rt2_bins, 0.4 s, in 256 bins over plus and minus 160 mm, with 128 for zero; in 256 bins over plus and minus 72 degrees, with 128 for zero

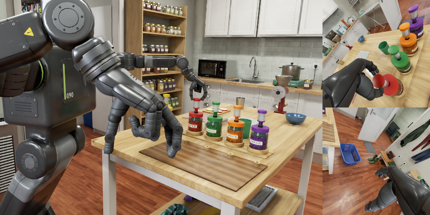R 415 -362 316, 0 0 -100, 97 26 0, 91, tips 15 -6 124, 24 100 125, 6 100 125, -10 41 66, -21 39 60. L 389 710 218, -3 -1 -100, -88 -48 3, 45, tips 15 -16 124, 23 -76 125, 7 -77 126, -10 -41 64, -22 -40 56. Base. Camera 551 -765 480, -24 95 -21, 97 25 3

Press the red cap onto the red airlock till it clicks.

0 128 128 128 128 128 128 13 128 128 128 128 128 128 128 128 128 128 128 128 128 128 128 128 129 138 129 126 128 135 128 128 128 128 128 128 128 128 128 128 129 129 128 128 130 128 128 128
